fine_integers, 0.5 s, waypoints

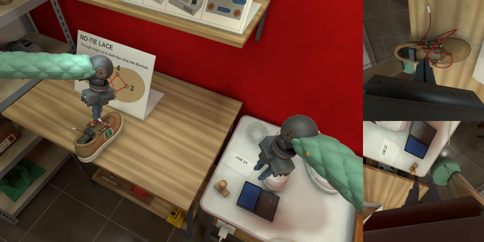R 570 -432 195, -11 24 -96, -90 -44 0, 24. L 689 198 152, -33 18 -93, 81 -46 -37, 3. Base. Camera 151 -287 928, 60 16 -79, 24 -97 -1
57006,-43239,19505,-25297,15728,3381,2368,68939,19784,15164,-24187,-14093,2749,263,0,0,0

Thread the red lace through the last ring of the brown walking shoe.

56984,-43173,19546,-25309,15734,3372,2368,69057,21399,13574,-24220,-14092,2806,459,3,-4,-8
